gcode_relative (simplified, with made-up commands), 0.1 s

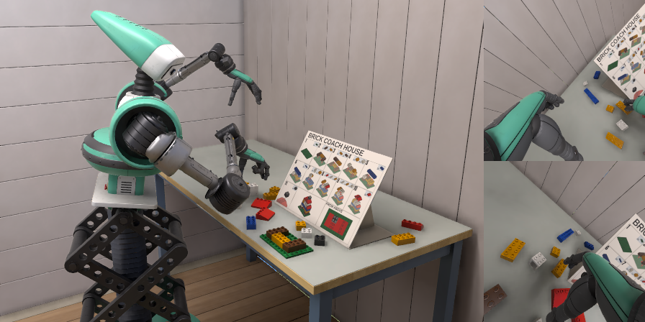R 431 132 853, 1 -1 -100, 94 33 0, 96, tips 15 -9 124, 24 104 125, 6 103 125, -10 40 66, -22 39 59. L 448 312 1113, 0 0 -100, -100 -1 0, 96, tips 15 12 123, 21 -106 124, 4 -106 125, -13 -107 122, -28 -104 102. Base. Camera 49 -1446 1426, 20 93 -30, 98 -22 -1

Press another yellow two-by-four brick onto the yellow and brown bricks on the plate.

T1 G91 G1 X-0.5 Y24.4 Z-3.3 A0.0 B-0.2 C1.8 S96.0
